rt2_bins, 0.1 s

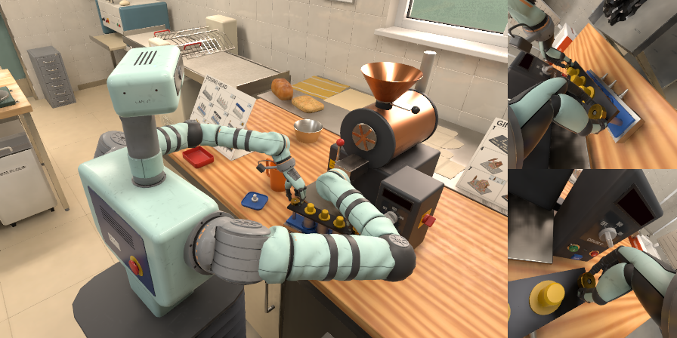R 504 -250 123, -1 0 -100, 68 -74 0, 13, tips 13 21 104, 13 58 105, 5 36 61. L 476 -31 124, 0 0 -100, -5 100 0, 13, tips 13 -22 104, 13 -58 105, 6 -36 60. Base. Camera -247 -559 870, 58 58 -57, 70 -71 -1

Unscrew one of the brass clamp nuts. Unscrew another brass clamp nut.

0 128 128 128 128 128 149 255 128 129 128 128 127 128 128 128 127 128 128 128 128 128 149 254 128 128 128 128 128 128 128 128 127 128 128 128
